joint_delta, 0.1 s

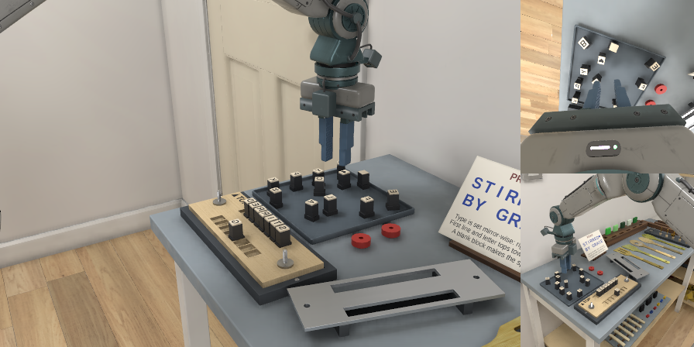R joints -8 54 1 69 -1 57 -20, 693 94 79, -1 0 -100, 48 -88 -1, 24. Torso joints 481. Base. Camera 283 -721 440, 30 87 -39, 94 -34 -5

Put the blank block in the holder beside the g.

R480578462347537570656500 B500500500
